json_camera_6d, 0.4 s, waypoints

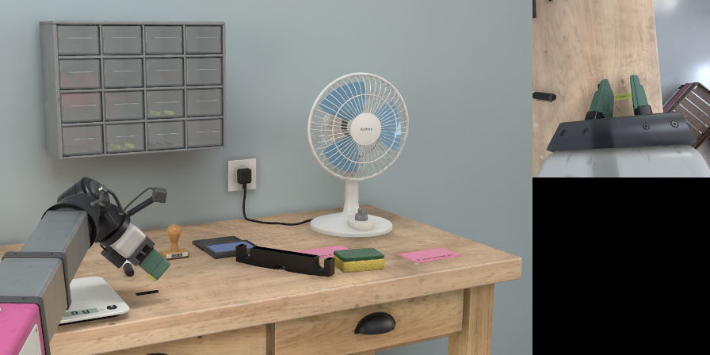R -205 162 1445, 61 64 47, 49 16 -86, 29. Camera 1373, 0 -98 -18
{"arm": {"position": [-0.205, 0.162, 1.445], "rotation": [0.623, -0.751, 0.216, 0.490, 0.160, -0.857], "gripper": 0.029}}

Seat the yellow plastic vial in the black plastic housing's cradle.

{"arm": {"position": [-0.116, 0.125, 1.515], "rotation": [0.529, -0.763, 0.370, 0.689, 0.133, -0.712], "gripper": 0.027}}
